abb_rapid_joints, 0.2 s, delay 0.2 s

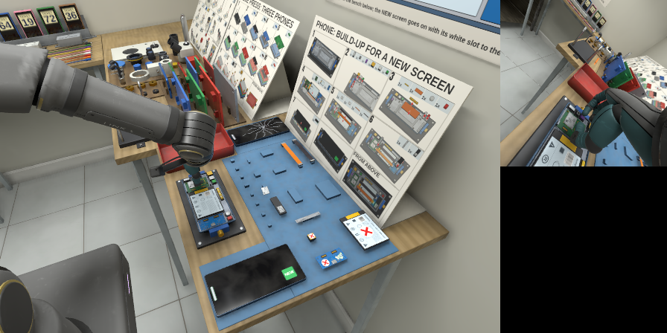R joints 92 -37 115 119 87 59 -113, 356 286 38, 0 0 -100, 8 100 0, 7, tips 15 25 90, 15 54 91, 5 36 62. Torso joints 477. Base. Camera 302 -228 508, 26 70 -66, 92 -38 -5
MoveAbsJ [92.3,-36.7,114.7,119.2,87.5,59.4,-113.3], vmax, fine, tool0;
g_MoveTo 7.1;
Set_thumb [14.6,25.3,90.2];
Set_index [15.1,53.6,91.3];
Set_middle [5.5,36.5,61.9];
Set_torso [477.1];
Set_base [0.0,0.0,0.0];

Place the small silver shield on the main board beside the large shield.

MoveAbsJ [92.6,-36.6,112.8,122.7,95.6,51.8,-103.5], vmax, fine, tool0;
g_MoveTo 8.8;
Set_thumb [14.6,24.1,90.2];
Set_index [15.1,54.8,91.1];
Set_middle [5.5,36.5,62.0];
